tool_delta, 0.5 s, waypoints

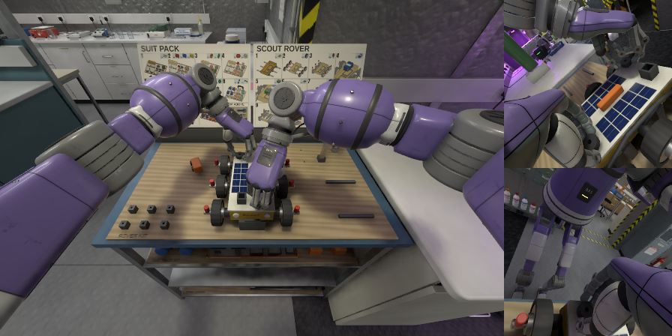R 36 363 262, 0 100 0, -50 0 -87, 21, tips 15 29 124, 23 65 125, 6 65 125, -10 40 65. L -38 364 430, 0 100 0, -96 0 27, 22, tips 15 -28 124, 23 -64 125, 7 -65 125, -10 -43 56. Base. Head 0 45. Camera 1322, 0 70 71, 100 0 0

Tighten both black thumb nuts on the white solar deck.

R500500500500500598482t501510497i500495498m500495498r500500494 L500500500500500416510t499504500i500494501m500495500r500502507 B500500500
